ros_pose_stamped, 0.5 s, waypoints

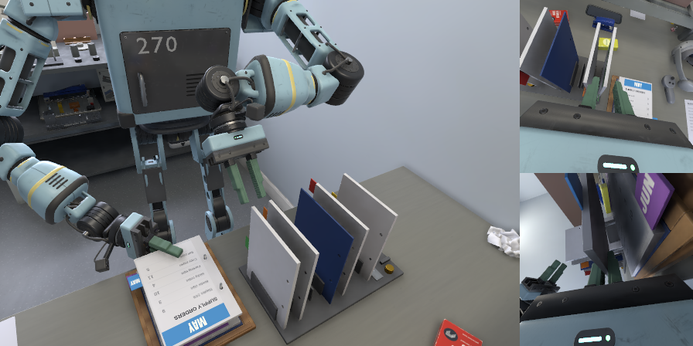R 449 -112 799, 71 70 -4, -5 -1 -100, 7. L 511 31 982, 70 9 -71, 13 -99 0, 26. Base. Camera 930 -164 1385, -71 35 -61, 40 91 7
right_pose: {position: {x: 0.4489, y: -0.1123, z: 0.7991}, orientation: {x: -0.662, y: 0.289, z: -0.255, w: 0.643}}
right_gripper: {position: 0.0068}
left_pose: {position: {x: 0.5110, y: 0.0305, z: 0.9824}, orientation: {x: -0.922, y: -0.061, z: -0.380, w: 0.026}}
left_gripper: {position: 0.0261}
base: {forward: 0.0000, left: 0.0000, turn_left: 0.000}

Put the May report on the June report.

right_pose: {position: {x: 0.4489, y: -0.1123, z: 0.7931}, orientation: {x: -0.662, y: 0.288, z: -0.257, w: 0.643}}
right_gripper: {position: 0.0378}
left_pose: {position: {x: 0.5224, y: 0.0319, z: 0.9698}, orientation: {x: -0.923, y: -0.061, z: -0.380, w: 0.026}}
base: {forward: -0.0001, left: 0.0001, turn_left: 0.000}
